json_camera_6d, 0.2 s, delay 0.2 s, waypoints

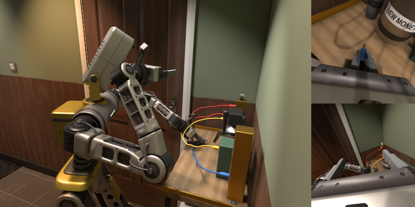R 18 -129 795, 56 -20 80, 82 23 -52, 110. L 268 214 1216, 76 57 31, 14 32 -94, 16. Base. Camera 621, 0 -95 -32
{"right": {"position": [0.018, -0.129, 0.795], "rotation": [0.079, -0.954, -0.289, 0.823, 0.226, -0.521], "gripper": 0.110}, "left": {"position": [0.268, 0.214, 1.216], "rotation": [0.632, -0.758, -0.160, 0.143, 0.317, -0.938], "gripper": 0.016}, "base": [0.000, 0.000, 0.000]}

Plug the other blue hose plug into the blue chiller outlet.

{"right": {"position": [0.017, -0.128, 0.795], "rotation": [0.080, -0.954, -0.289, 0.823, 0.226, -0.521], "gripper": 0.110}, "left": {"position": [0.248, 0.214, 1.216], "rotation": [0.625, -0.701, -0.343, -0.156, 0.319, -0.935], "gripper": 0.000}, "base": [0.000, 0.000, 0.000]}
